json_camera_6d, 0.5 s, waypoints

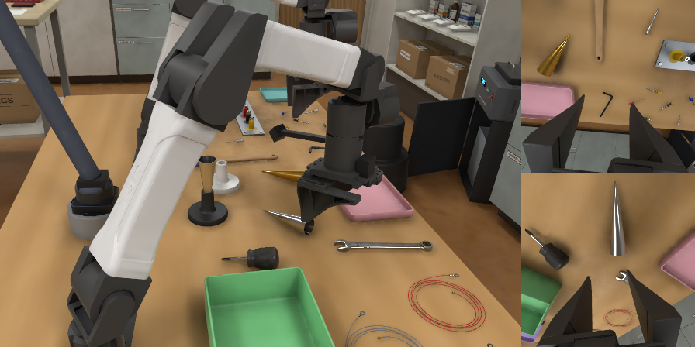R 91 60 789, -1 92 40, 56 -33 76, 59. L 75 -156 1089, 4 88 47, -9 -47 88, 75. Camera 493, 4 -88 -47
{"right": {"position": [0.091, 0.060, 0.789], "rotation": [-0.830, -0.231, 0.508, 0.558, -0.329, 0.762], "gripper": 0.059}, "left": {"position": [0.075, -0.156, 1.089], "rotation": [-0.995, 0.077, -0.064, -0.093, -0.469, 0.878], "gripper": 0.075}}

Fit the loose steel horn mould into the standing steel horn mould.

{"right": {"position": [0.087, 0.086, 0.834], "rotation": [-0.739, -0.299, 0.604, 0.673, -0.278, 0.686], "gripper": 0.059}, "left": {"position": [0.075, -0.156, 1.089], "rotation": [-0.995, 0.077, -0.064, -0.093, -0.469, 0.878], "gripper": 0.075}}
